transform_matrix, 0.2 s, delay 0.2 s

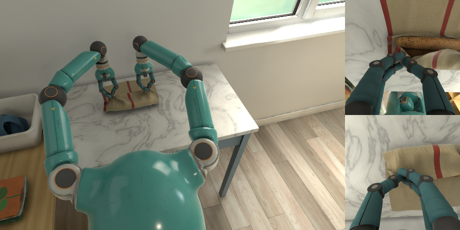R 600 -92 947, -18 0 -98, -2 100 0, 0, tips 0 -6 145, 12 -1 145, -12 5 147. L 595 93 946, -20 -1 -98, 2 -100 1, 0, tips 0 7 146, 12 -5 148, -12 -4 147. Base. Camera -313 -28 1748, 65 -14 -75, -22 -98 0
right matrix: -0.983 -0.023 -0.181 0.600 -0.024 1.000 -0.001 -0.092 0.181 0.004 -0.983 0.947; gripper: 0.000; thumb: 0.000 -0.006 0.145; index: 0.012 -0.001 0.145; middle: -0.012 0.005 0.147
left matrix: 0.980 0.025 -0.196 0.595 0.023 -1.000 -0.014 0.093 -0.196 0.009 -0.981 0.946; gripper: 0.000; thumb: 0.000 0.007 0.146; index: 0.012 -0.005 0.148; middle: -0.012 -0.004 0.147
base: 0.000 0.000 0.000

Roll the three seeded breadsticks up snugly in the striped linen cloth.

right matrix: -0.979 -0.023 -0.205 0.610 -0.022 1.000 -0.006 -0.091 0.205 -0.001 -0.979 0.913; thumb: 0.000 0.010 0.137; index: 0.012 -0.010 0.140; middle: -0.012 -0.010 0.140
left matrix: 0.975 0.026 -0.220 0.605 0.025 -1.000 -0.007 0.094 -0.221 0.001 -0.975 0.912; thumb: 0.000 -0.002 0.142; index: 0.012 0.004 0.144; middle: -0.012 0.002 0.144
